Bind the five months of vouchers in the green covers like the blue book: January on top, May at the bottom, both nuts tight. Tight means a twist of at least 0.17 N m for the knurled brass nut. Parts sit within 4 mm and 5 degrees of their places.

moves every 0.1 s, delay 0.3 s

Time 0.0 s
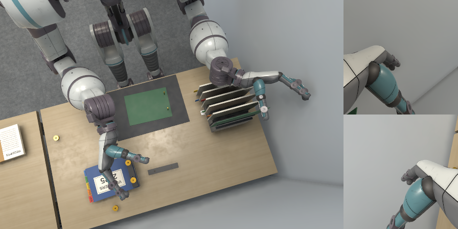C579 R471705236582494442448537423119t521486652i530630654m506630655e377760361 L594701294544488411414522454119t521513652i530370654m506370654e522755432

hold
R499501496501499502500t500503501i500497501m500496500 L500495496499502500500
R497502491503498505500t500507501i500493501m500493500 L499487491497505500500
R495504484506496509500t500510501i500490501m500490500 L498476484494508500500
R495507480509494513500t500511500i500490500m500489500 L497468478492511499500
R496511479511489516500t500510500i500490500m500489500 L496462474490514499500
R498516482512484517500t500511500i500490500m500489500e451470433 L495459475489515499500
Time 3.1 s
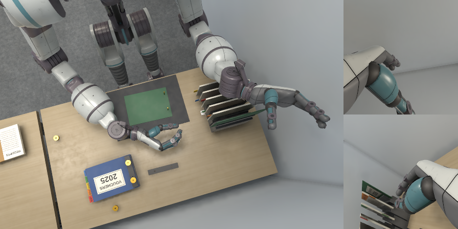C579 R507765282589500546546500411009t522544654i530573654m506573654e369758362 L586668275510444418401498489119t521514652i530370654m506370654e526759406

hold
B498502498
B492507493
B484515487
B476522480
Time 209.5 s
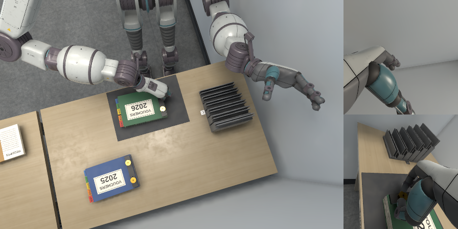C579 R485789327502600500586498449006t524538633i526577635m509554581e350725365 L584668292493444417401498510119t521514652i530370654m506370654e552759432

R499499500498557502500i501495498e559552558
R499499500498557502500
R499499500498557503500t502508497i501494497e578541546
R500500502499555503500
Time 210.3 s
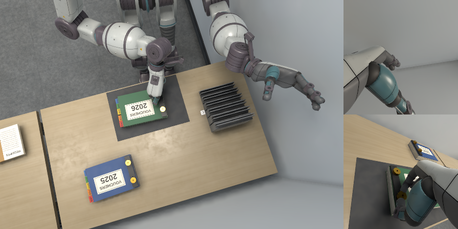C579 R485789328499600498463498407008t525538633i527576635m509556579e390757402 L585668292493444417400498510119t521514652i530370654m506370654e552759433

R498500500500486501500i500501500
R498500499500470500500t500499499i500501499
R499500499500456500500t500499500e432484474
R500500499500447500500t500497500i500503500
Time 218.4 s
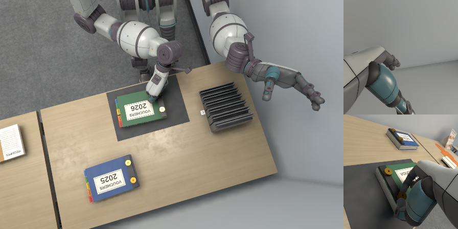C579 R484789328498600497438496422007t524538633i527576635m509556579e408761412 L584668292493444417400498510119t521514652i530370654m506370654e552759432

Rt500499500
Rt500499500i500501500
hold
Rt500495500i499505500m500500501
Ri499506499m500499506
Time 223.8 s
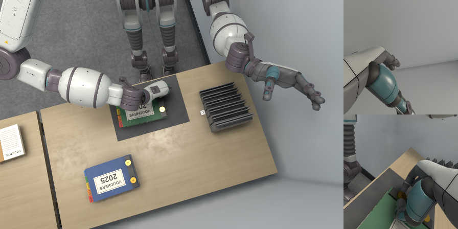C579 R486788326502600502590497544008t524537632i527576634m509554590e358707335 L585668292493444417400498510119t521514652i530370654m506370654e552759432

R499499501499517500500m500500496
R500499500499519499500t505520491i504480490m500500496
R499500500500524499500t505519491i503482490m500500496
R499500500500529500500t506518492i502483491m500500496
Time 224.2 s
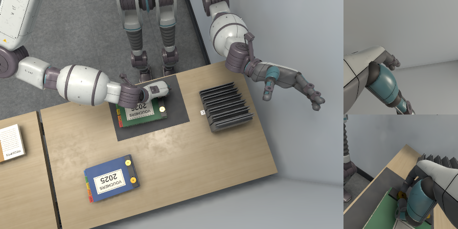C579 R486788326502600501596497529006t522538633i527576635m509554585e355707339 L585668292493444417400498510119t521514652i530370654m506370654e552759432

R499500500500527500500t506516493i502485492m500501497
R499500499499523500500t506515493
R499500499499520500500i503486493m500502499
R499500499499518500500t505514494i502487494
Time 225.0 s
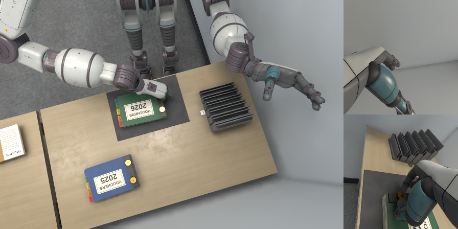C579 R485788326503600499596497471007t522538633i527576635m509556579e348718356 L585668292493444417400498510119t521514652i530370654m506370654e552759432

R500500500499510500500t505512495i502489494
R500500500500510500500
R500500500500510500500
R500500500500510500500e503508510
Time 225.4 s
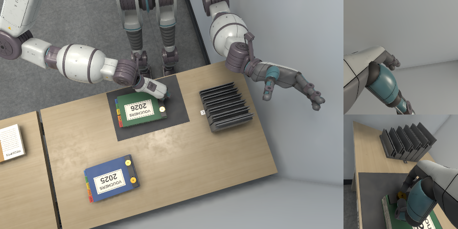C579 R485788326503600499591497458008t522538633i527576635m509556579e349722362 L585668292493444417400498510119t521514652i530370654m506370654e552759432

R500500500500510500500
R499500500500510500500
R499500500499510500500
R499500500499511500500
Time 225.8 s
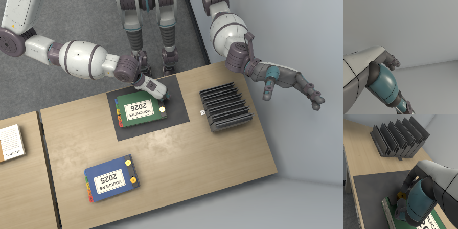C579 R485789326503600499584497447008t522538633i527575635m509556579e350726367 L584668292493444417400498510119t521514652i530370654m506370654e552759432

R499500500500517500500
R499500500500523500500t505513495i502488494
R499500500500521501500
R499500500500515501500
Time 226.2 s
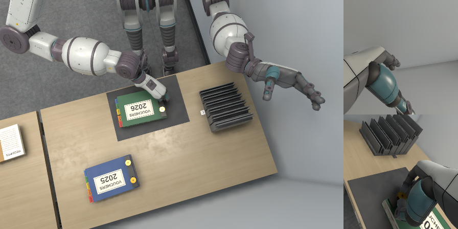C579 R485789326503600498573497432008t523538633i527576635m509556579e352732374 L585668292493444417400498510119t521514652i530370654m506370654e552759432

R499500500499511501500
R499500500499510500500e508508509
R499500500500510500500
R499500500500511500500
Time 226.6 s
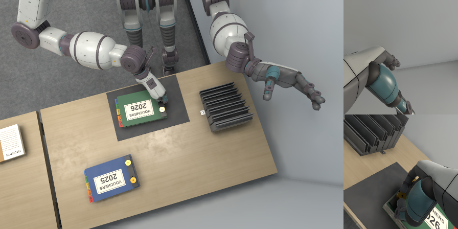C579 R484789326502600498556497418008t523538633i527576635m509556579e357738381 L585668292493444417400498510119t521514652i530370654m506370654e552759432

R499500500500517500500
R499500500500523500500
R499500500500521500500
R500500500500515501500
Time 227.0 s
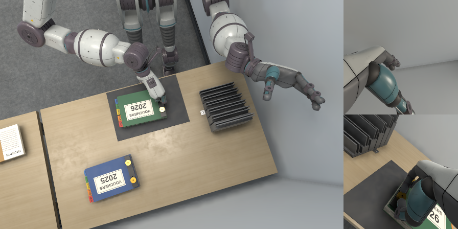C579 R484789327501600497543497410008t523538633i527576635m509556579e360741385 L585668292493444417400498510119t521514652i530370654m506370654e552759432

R500500500500511501500e514508507
R499500500500510501500
R499500500500510500500t506513494i501489494
R499500501500510500500
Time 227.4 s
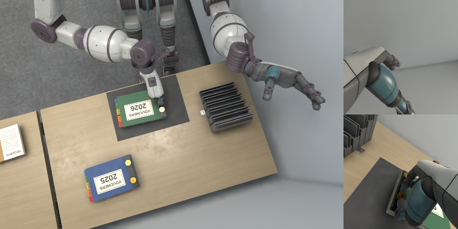C579 R484789327500600497519497402008t523538633i527575635m509556579e369748393 L585668292493444417400498510119t521514652i530370654m506370654e552759432

R500500500500510500500
R499500500500510501500
R500500500500510500500
R500500501500510500500t505514495i502488494
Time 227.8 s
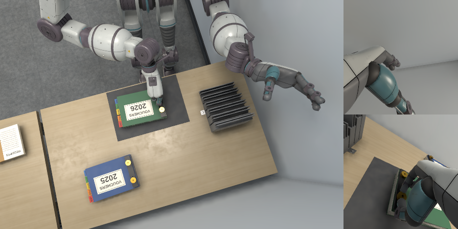C579 R484789327500600497504497400008t523538632i526576635m509556579e376752397 L585668292493444417400498510119t521514652i530370654m506370654e552759432

R501500501500510500500
R500500500500499500500
hold
hold
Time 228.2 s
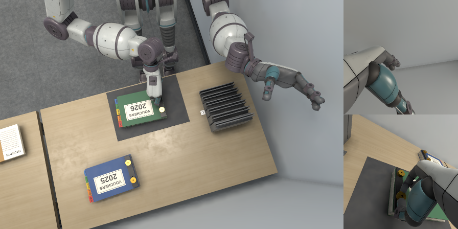C579 R484789327500600496493496400008t523538633i526576635m509556579e379754400 L584668292493444417400498510119t521514652i530370654m506370654e552759432

hold
hold
R501499499500503500500
R501498499499506500500
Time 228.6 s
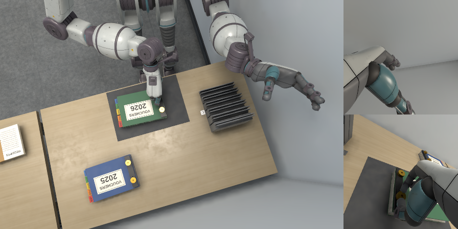C579 R484789327500600496496496400007t524538633i526576635m509556579e379753400 L584668292493444417400498510119t521514652i530370654m506370654e552759432

R501498499499509500500
R500498499500510500500
R500498500500509500500
R500499500500507500500t506513494i502490495e509503501
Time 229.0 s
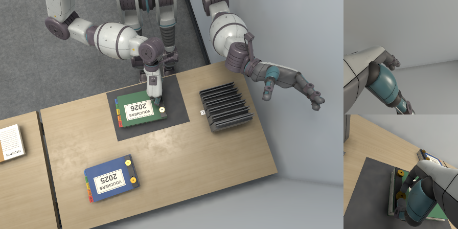C579 R484789327500600496491496400008t524538633i526576635m509556579e381754401 L584668292493444417400498510119t521514652i530370654m506370654e552759432

R500499500500505500500t506512494
R500499500500504500500
R500499501500504500500t506512495
R500499501500504500500i501491496
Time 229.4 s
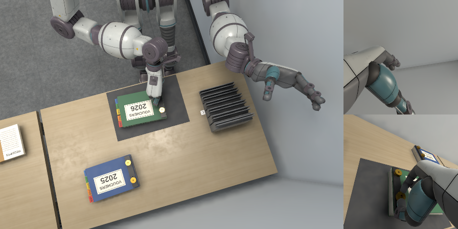C579 R484788327499600496481496402008t523538633i527575635m509556579e385756403 L585668292493444417400498510119t521514652i530370654m506370654e552759432

R500500500500499500500
hold
hold
hold
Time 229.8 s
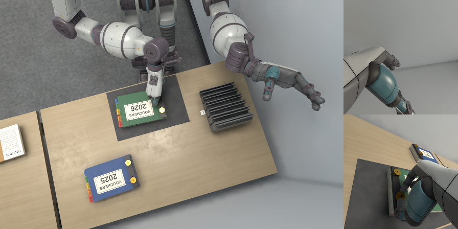C579 R484788327499600496477496403008t523538633i527576635m509556579e387757403 L584668292493444417400498510119t521514652i530370654m506370654e552759432

hold
Rt504508496i501494497
Rt501502499i500498499
Rt500499500i500501500
hold
Rt501499500i500501500
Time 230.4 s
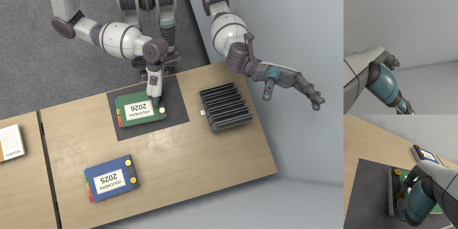C579 R484788327499600496479496402008t524537633i527576635m509556579e386756403 L584668292493444417400498510119t521514652i530370654m506370654e552759432

Rt501499500i500501500
Rt501496500i500503500
Rt500494500i499506500m500499505
Rt500496500i499506500m500498509
Rt500500499i499503500m500498509
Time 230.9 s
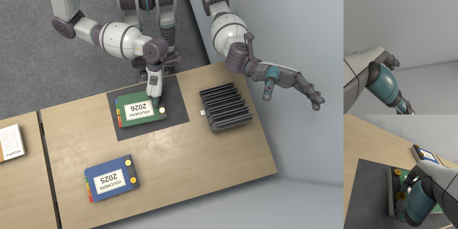C579 R484788327500600496479496402011t524535633i526578635m509556579e386756403 L585668292493444417400498510119t521514652i530370654m506370654e552759432

Rt500502500m500500507
Rt500502500m500501505
Rm500501504
hold
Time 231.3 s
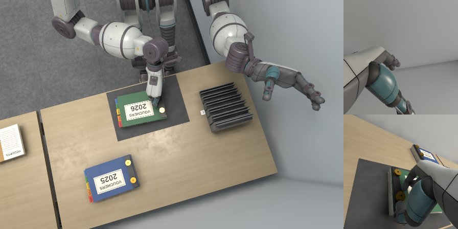C579 R484788327499600496479496402016t524532633i525584635m509554589e386756403 L584668292493444417400498510119t521514652i530370654m506370654e552759432

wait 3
R500498499
R500497498
hold
hold
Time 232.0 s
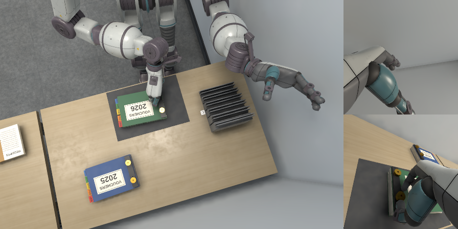C579 R484788327499600496479496402016t524533633i525583635m509555592e386756403 L584668292493444417400498510119t521514652i530370654m506370654e552759432

R500499500t500499500i500501500
R500492500499499500500
R501486499499497500500
R501488496500492500500
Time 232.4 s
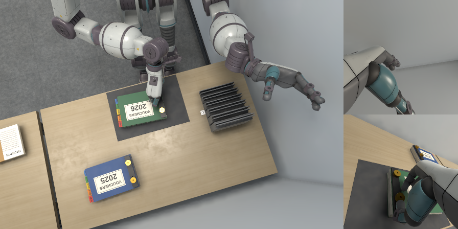C579 R484788326499600496479496402016t524533633i525583635m509555592e387756402 L585668292493444417400498510119t521514652i530370654m506370654e552759432

R502495493501487500500
R502499491500483500500e477489480
R502500491500481500500e474487477
R502500491500480500500
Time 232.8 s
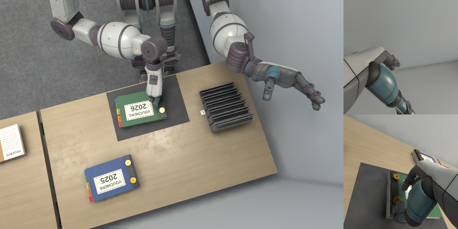C579 R484783325500600495486495401017t524532633i525584635m509555592e385756401 L585668292493444417400498510119t521514652i530370654m506370654e552759432

R503500491500480500500
R503499490500480500500
R502500490501480500500
R502500490501480499500
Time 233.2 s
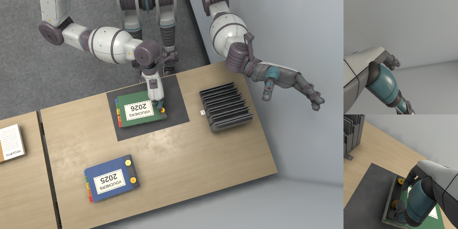C579 R485784322500600495513495401017t524532633i525584635m509555592e376751392 L584668292493444417400498510119t521514652i530370654m506370654e552759432

R503500490500480499500e478480475
R503500491500480499500
R503500490501480499500
R503501491501480500500
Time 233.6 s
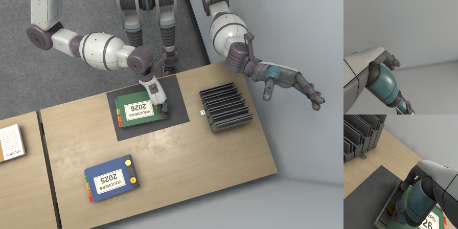C579 R487783317501600496543496410017t524532633i525584635m509555592e366743381 L584668292493444417400498510119t521514652i530370654m506370654e552759432

R502500491500480500500
R502500491500480499500
R502501490501480499500
R503500490501481499500
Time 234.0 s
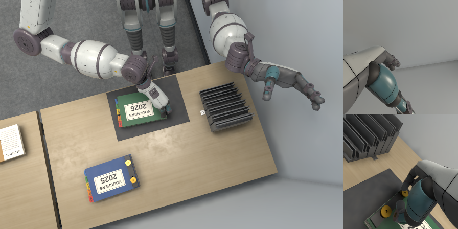C579 R488783314501600496564496423017t524532633i525584635m509555592e361737373 L584668292493444417400498510119t521514652i530370654m506370654e552759432

R503500490501481500500
R503500492501481500500
R502501492501483500500
R502504494501487499500
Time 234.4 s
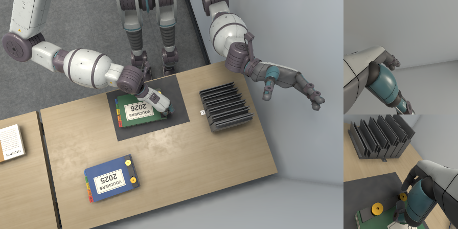C579 R489783310502600497583496444017t524532633i525584635m509555592e357729362 L584668292493444417400498510119t521514652i530370654m506370654e552759432

R501506495500491499500
R500510498500495500500
R500511499
R501508500
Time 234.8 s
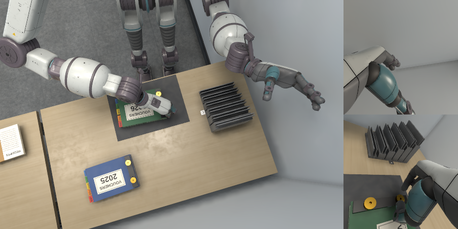C579 R490784307503600498593496463017t524532633i525584635m509555592e356722353 L585668292493444417400498510119t521514652i530370654m506370654e552759432

hold
R500500500
hold
hold
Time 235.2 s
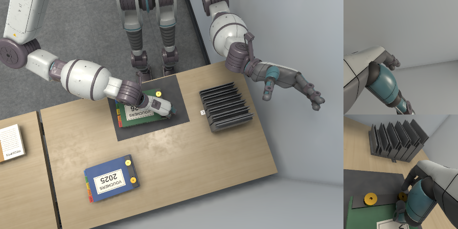C579 R490788306503600498594497466017t524532633i525584635m509555592e357722352 L585668292493444417400498510119t521514652i530370654m506370654e552759432

hold
R500501501
R500503502
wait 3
R499500498
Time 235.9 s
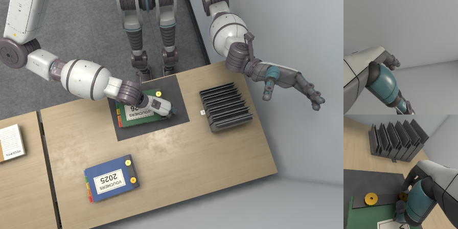C579 R490788307503600498594497466017t524532633i525584635m509555592e357722352 L585668292493444417400498510119t521514652i530370654m506370654e552759432

R499500497500501500500t500502500i500498500
Rt500505500i500495500
hold
Ri500495500
Ri500495500
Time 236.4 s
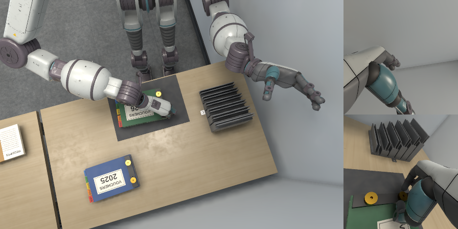C579 R490788306503600498594497465017t524532633i525584635m509555592e357722352 L585668292493444417400498510119t521514652i530370654m506370654e552759432

Rt500498499i500498499
Rt501506497i501493496m500500498
Rt502515493i503485492m500499496
R500499500500501500500t503520491i504481489
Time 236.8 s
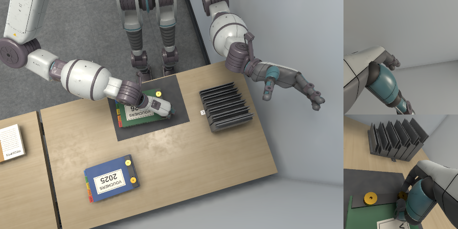C579 R490788306503600498594497465009t524537633i526578636m509555592e357722352 L584668292493444417400498510119t521514652i530370654m506370654e552759432

R500499500500506499500m500500496
R500499500501512499500t503521490i504479489m500500496e500509512
R500499500500514499500m500500496
R499499500500514500500m500500496
R499500500500517500500t504519491i504480489m500500496
